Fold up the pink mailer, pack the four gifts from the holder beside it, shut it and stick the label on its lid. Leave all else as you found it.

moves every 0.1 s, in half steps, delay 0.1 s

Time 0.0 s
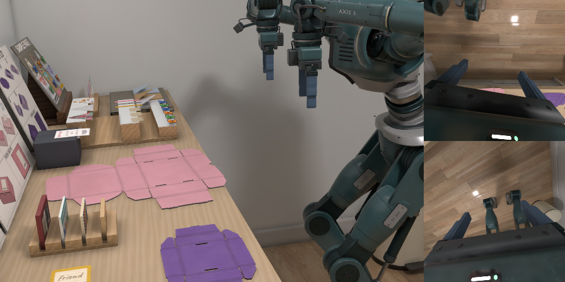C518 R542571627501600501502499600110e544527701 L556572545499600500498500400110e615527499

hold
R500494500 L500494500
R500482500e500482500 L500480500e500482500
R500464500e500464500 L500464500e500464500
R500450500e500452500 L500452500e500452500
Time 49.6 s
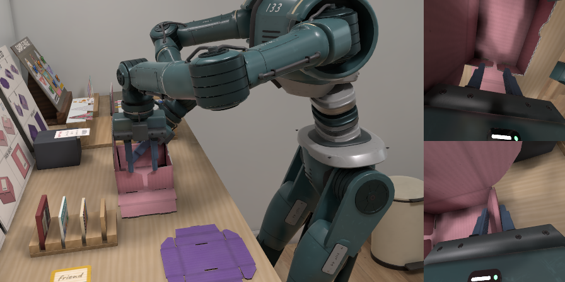C518 R446608559430571488483500599024e468540634 L459599517496599511599502516041e504538450

R495500511502502501490
R496500507504502501490
R496502505
R497514503
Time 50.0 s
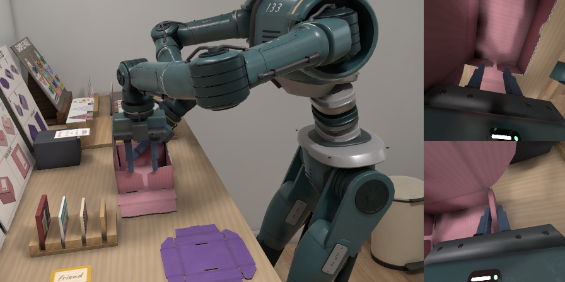C518 R446607561430570488484501599013e468540635 L459599517496599511599502516041e504538450

R497526503502502499495
R497534503
R498542501
R498534499
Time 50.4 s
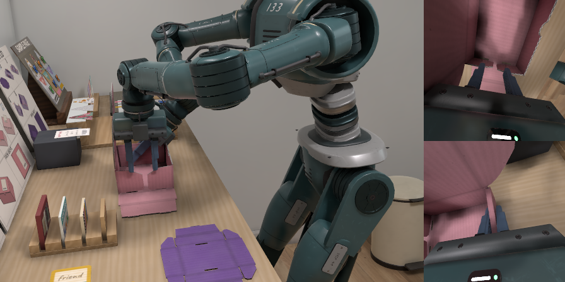C518 R445609561429570489484500599010e469541635 L459599517496599511599502516041e504538450

hold
hold
hold
R496518499500500500500
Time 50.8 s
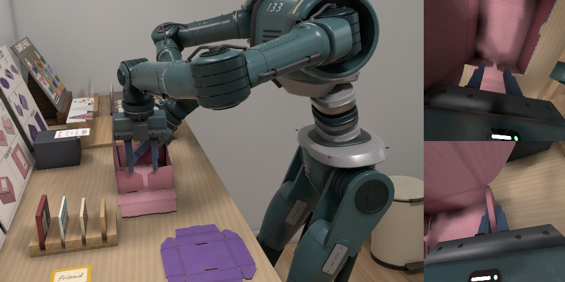C518 R446610561430571489484500599010e469541635 L459599517496599511599502516041e504538450

R496510499
R496516499
R496526499
R496528499
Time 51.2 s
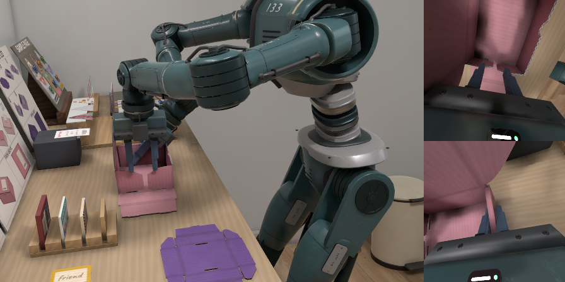C518 R446610561431572489484500599009e468541635 L459599517496599511599502516041e504538450

hold
R496528499
hold
L504518499
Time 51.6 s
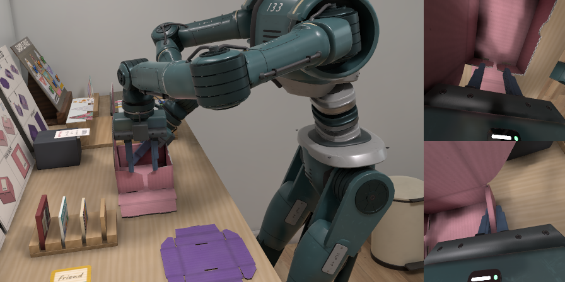C518 R446610561431572489484500599010e469541635 L459599517496599511599502516041e504538450

R496522499 L504514507
R496516499 L502510513
R494514498 L502498513
L498486508
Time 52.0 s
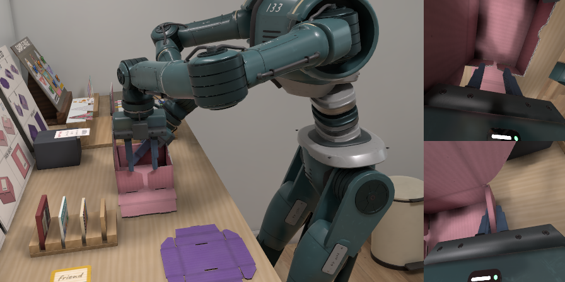C518 R446610561431572489484499599009e468541635 L459599518496599510599502516041e503538451

L468480503
L437480500
L449490501
R496512499 L484496499
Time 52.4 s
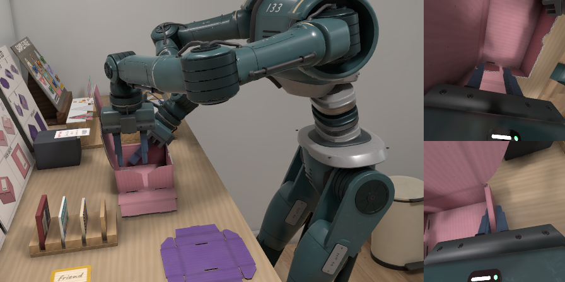C518 R446610561432572489484500599009e469541635 L452595519498599510599501516042e500537454

R496502499 L532494491
R496494499 L563488479500506500478
R497492497 L564490455498536501500e545486449
R501494498499498504500 L548496433495568503500e549482448
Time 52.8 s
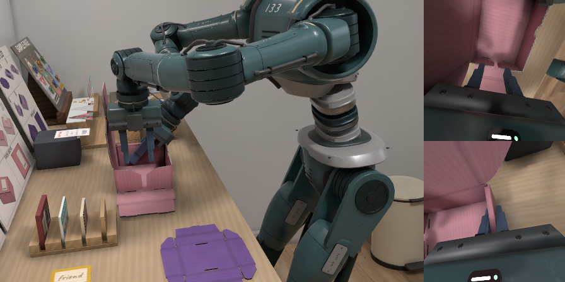C518 R445609561431572489484500599010e468541635 L459593516498599510599501511042e502536451

R503498497499496502500 L539500422495586503500
R504500499499496502500 L535504419495588503500
R505500497 L531512418495590503500
R504502499500498500500 L526524420493590502500
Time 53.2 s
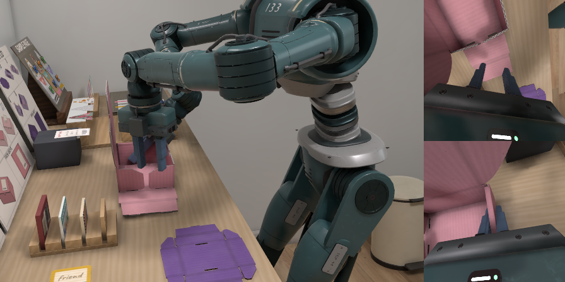C518 R446609561430571488482500598009e468541635 L467593500500600507588503453034e514533440

R501512498 L515542429493590502500
R500520500 L505556437495590503500
R502520501 L495566442494590505500
L492570450494584505500
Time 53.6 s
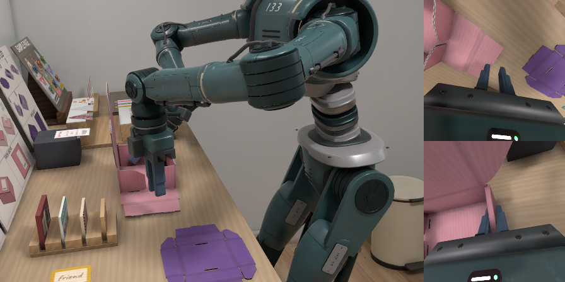C518 R446610560431571487481500598010e469541635 L470602486501600503542502409020e523535434

R504516501499500502500 L494560471495554503500e502512501
L496544493498522501500
L497522503
hold
